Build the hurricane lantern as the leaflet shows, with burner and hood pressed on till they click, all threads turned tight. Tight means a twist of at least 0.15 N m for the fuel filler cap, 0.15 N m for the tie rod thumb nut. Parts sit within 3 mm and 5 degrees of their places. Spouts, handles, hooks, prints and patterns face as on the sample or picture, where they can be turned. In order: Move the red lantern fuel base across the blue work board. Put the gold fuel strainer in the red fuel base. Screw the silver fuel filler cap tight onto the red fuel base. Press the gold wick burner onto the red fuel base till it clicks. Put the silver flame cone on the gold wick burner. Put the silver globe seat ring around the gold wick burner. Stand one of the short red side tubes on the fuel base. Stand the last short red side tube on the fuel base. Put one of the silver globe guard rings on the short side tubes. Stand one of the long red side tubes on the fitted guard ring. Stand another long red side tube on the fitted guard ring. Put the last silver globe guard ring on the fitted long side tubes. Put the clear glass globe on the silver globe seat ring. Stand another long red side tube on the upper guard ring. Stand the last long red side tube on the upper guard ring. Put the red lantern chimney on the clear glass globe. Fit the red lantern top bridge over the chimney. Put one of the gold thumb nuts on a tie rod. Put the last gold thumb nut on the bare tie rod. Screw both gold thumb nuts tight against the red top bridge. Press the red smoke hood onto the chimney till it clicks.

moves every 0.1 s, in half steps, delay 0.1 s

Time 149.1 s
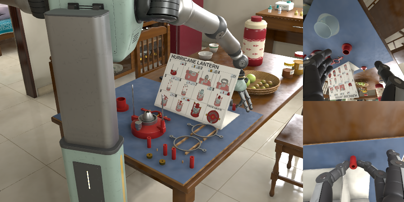C526 R608705649494600494575501434014t500483645i523582644m500514646r477587641e568590605 L417649671538592503493499600104t500562645i523440646m500440646r477440646e330552634

Ri500498501
hold
hold
R498474496
R498444496
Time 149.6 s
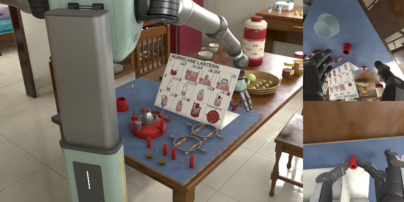C526 R609705649494600494575501434014t500483644i523580645m500514646r477587641e569590605 L417649671538593503493499600104t500562645i523440646m500440646r477440646e330552634

R498414496t500506498i500499500m500491497r500501499
R496396494498500500500
R498384496i500499500m500490496r500499500
R498382498t500508497m500488495r500497501
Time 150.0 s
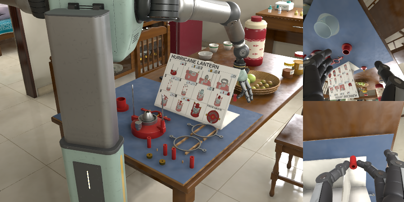C526 R608688649495600494575500433014t500483644i523579645m500514646r477587641e581573598 L417648671538593503493499600104t500562645i523440646m500440646r477440646e330552634

R498380498t500509497m500486494r500496502
R498380498t500511496m500484493r500495502
R498382496t500512495m500482492r500495502
R496384496m500481492r500495502
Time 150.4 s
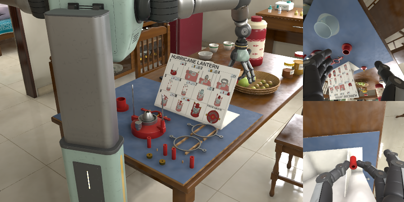C526 R608662649495600494575500434013t500483644i523578645m500514646r477583643e588556591 L417649671538592503493499600104t500562645i523440646m500440646r477440646e330552634

R486386500500508500500t500512495
R468398501500518500500
R436426505498534500500e498458490
R406458508498550500500e496468496
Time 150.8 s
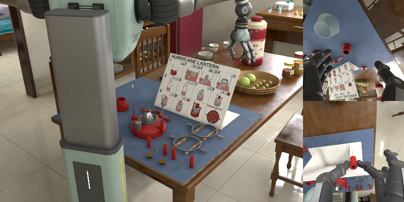C526 R603636650494600495568500426012t500484644i523578645m500514646r477578645e590542584 L417648671538593503493499600104t500562645i523440646m500440646r477440646e330552634

R390482512500558500500e496480500
R386496512500562502500e496494506
R384500510500564502500
R384500510500564500500e490500522
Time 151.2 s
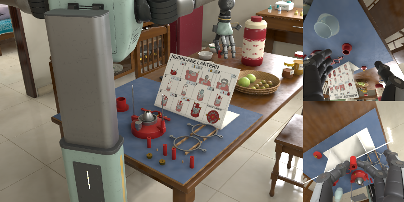C526 R582632653493600498535500406012t500484644i523578645m500514646r477578645e590539584 L417649671538592503493499600104t500562645i523440646m500440646r477440646e330553634

R382498512500564500500e481492534
R382498512500564502500e477494540
R382498512500564502500
R384498510500564500500
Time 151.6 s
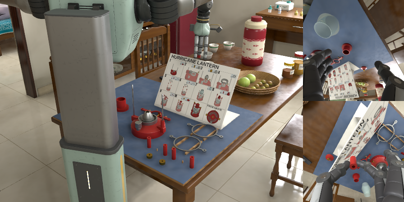C526 R553632656492600501482500402012t500484644i523578645m500513646r477578645e585539592 L417649671538593503493499600104t500562645i523440646m500440646r477440646e330553634

R384500510500564502500e461500557
R384500512500566502500e449484563
R386502512500564500500
R384504512500564500500
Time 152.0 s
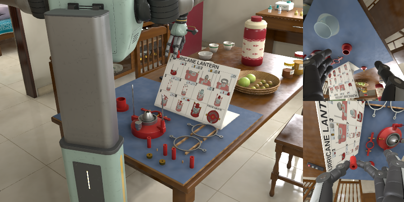C526 R527632660494600505437500422012t500484644i523578645m500513646r477578645e575537605 L417649671538593503493499600104t500562645i523440646m500440646r477440646e330553634

R384508510500564502500
R386508510500564502500e421500566
R388510510500564502500e407488564
R388510512500564500500
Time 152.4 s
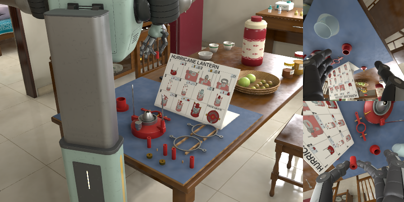C526 R504634662495600506411499455012t500484644i523578645m500513646r477578645e563539617 L417649671538593503493499600104t500562645i523440646m500440646r477440646e330553634

R386510512502562500500e399504554
R388512510502562502500e393502546
R404510508500554502500e407510534
R418508504500548502500e411510526
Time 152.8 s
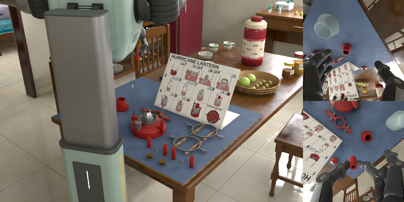C526 R478637666499600508400499500012t500484644i523578645m500513646r477578645e541538629 L416649671538592503493499600104t500562645i523440646m500440646r477440646e330553634

R440504505502536500500e430494515
R462502503502524500500e450498509
R482500500500512502500t500510496i500499500m500484493e480502504
Rt500506498m500490496r500499501
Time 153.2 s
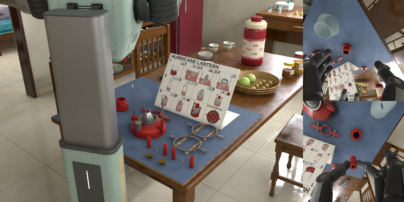C526 R464638667501600508404499529012t500484644i523578645m500513646r477578645e525539633 L416649671538592503493499600104t500562645i523440646m500440646r477440646e330552635

R502498498t500504499m500492497
hold
Ri500501500 B499500499
Rr500501499 B494502491
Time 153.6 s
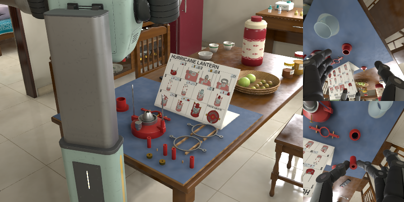C526 R463639667500600508405498530013t500483645i523577645m500514646r477577645e525539633 L417649671538592503493499600104t500562645i523440646m500440646r477440646e330553635

B483506477
B470511461
R500494488 B460515448
B454518440
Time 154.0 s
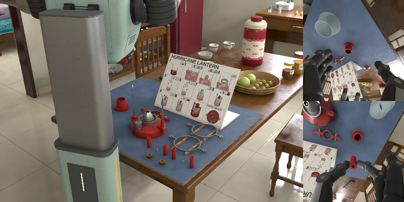C526 R468639659500600507408498538013t500483645i523578645m500514646r477578645e526538615 L422649667538593500502500600104t500562645i523440646m500440646r477440646e332553637

B449520433
B449520433
B453518436
B458516443
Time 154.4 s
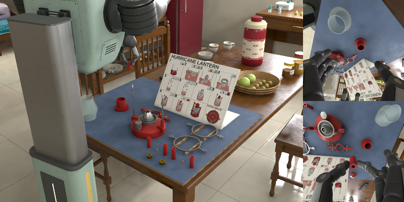C526 R473638636502600508416498554013t500483645i523578645m500514646r477578645e524539588 L429648652538592493519499598104t500562645i523440646m500440646r477440646e336553640

B466513454
B475510467
B488505484
hold
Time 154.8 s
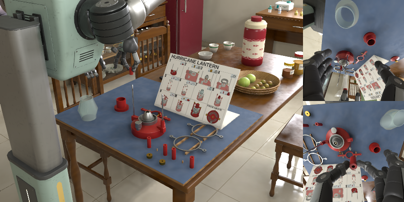C526 R475638619503600507425498566013t500483645i523578645m500514646r477578645e518539562 L434648641536592488534499594104t500562645i523440646m500440646r477440646e341552643

hold
hold
hold
hold
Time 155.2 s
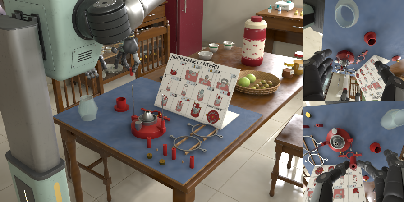C526 R476639620503600507425498566013t500483645i523578645m500514646r477578645e518539562 L435649642536593487534500594104t500562645i523440646m500440646r477440646e341552643

hold
hold
hold
hold
